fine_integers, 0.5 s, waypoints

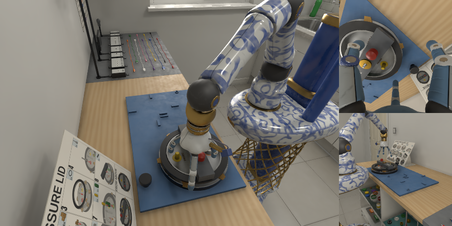R 506 265 142, 0 1 -100, 99 15 0, 142, tips 0 -80 146, 70 40 146, -69 40 146. Base. Camera 674 587 639, -20 -74 -64, -97 25 3
50643,26492,14193,-20422,-23801,-162,14210,0,-8032,14642,6951,4006,14612,-6927,4014,14632,0,0,0

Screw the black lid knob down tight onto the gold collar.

56390,24982,13211,-14482,-27896,-135,10688,0,-6592,14664,4897,2865,14638,-4897,2847,14656,-1,0,0
